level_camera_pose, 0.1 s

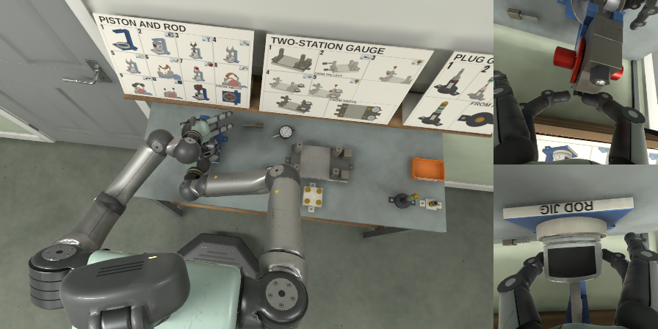R -166 1250 428, 11 50 86, -99 0 12, 77, tips 0 -52 145, 23 78 145, 0 43 145, -23 77 145. L -154 1089 465, 7 70 71, -99 11 -2, 14, tips 0 17 129, 23 -100 131, 0 -15 130, -23 -102 130. Base. Camera 1307, 0 96 27, 100 0 0
R459813357511550586401500512077t500500500i500500500m500500500r500500500 L462772366507570571401511498014t500500500i500500500m500500500r500500500 B500500500

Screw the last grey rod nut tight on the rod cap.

R459812357511550586401500512062t500514500i500501500m500480497r500501500 L462772366507570571401511498009t500495500i500498498m500504501
